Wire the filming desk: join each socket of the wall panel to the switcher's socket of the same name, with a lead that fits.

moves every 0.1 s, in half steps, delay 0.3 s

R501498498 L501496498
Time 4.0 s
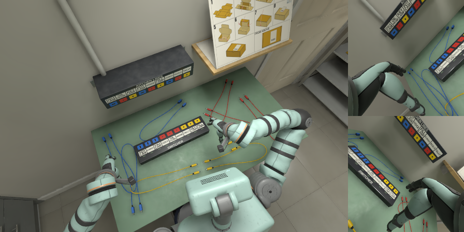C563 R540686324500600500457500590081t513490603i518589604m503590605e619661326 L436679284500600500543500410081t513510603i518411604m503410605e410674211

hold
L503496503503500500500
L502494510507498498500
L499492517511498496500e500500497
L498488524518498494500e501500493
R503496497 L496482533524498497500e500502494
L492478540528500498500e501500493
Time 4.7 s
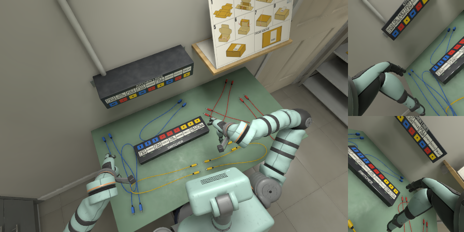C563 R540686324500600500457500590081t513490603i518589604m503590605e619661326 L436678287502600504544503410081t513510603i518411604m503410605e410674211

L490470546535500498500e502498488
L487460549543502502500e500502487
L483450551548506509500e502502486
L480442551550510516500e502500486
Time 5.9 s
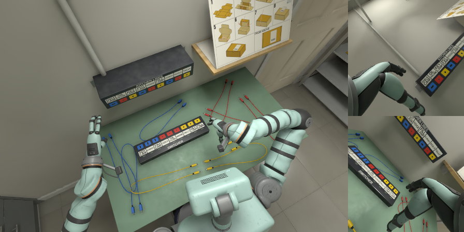C563 R540685324500600500457500590081t513490603i518589604m503590605e619661326 L429644315489548587493587451081t513510603i518411604m503410605e412674201

L550512469528540573500
L551536464519540571500
L548556459510542569500
L539572454503542568500
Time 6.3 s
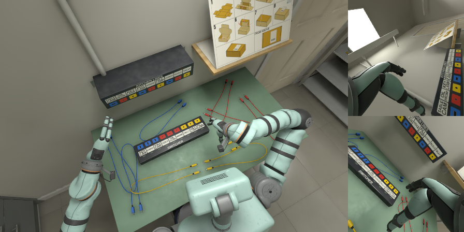C563 R540685324500600500457500590081t513490603i518589604m503590605e619661326 L439641310497518598438577484081t513510603i518411604m503410605e413674196

L527582452497540563500
L517586449491538555500e499508492
L508584447487534547500
L501578449484532541500
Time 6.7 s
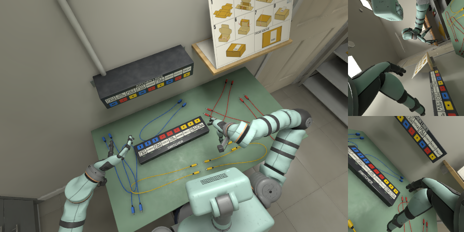C563 R540685324500600500457500590081t513490603i518589604m503590605e619661326 L448656301518518597407536511081t513510603i518411604m503410605e415673192

L494568451482528534500
L492558454482522527500
L492546460484518523500
L493534468486514517500
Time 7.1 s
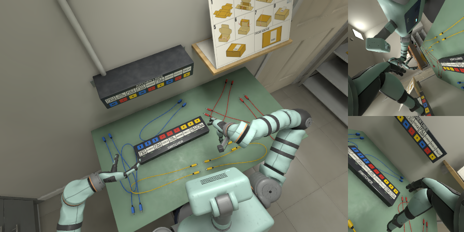C563 R540685324500600500457500590081t513490603i518589604m503590605e619661326 L448674289532536588405509531081t513510603i518411604m503410605e416674189

L495524478488510511500
L499512486492506506500
L501502493
hold
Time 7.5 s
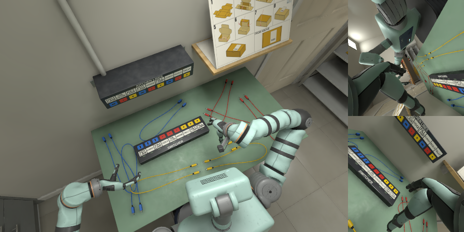C563 R540685324500600500457500590081t513490603i518589604m503590605e619661326 L446684282536549580409501541081t513510603i518411604m503410605e417673188

hold
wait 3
L504494498
hold
hold
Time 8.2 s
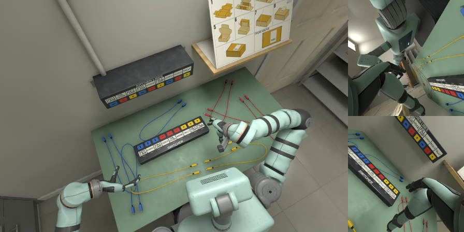C563 R540685324500600500457500590081t513490603i518589604m503590605e619661326 L446684281536550578409500542081t513510603i518411604m503410605e417673188

hold
R500498500
R497498503499500504500
R493496505499500510500e506506500
R488494511500498513500e508506499
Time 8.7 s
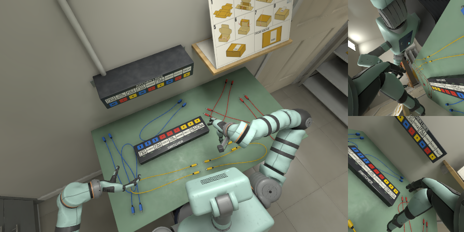C563 R540685324500600500457500590081t513490603i518589604m503590605e619661326 L446684281536550578409500542081t513510603i518411604m503410605e417673188

R482492519501496517500e511510499 L503496497e495506506
R477490525503494524500e515512497
R473486532507492529500e522516495
R469478540511490533500e524516494
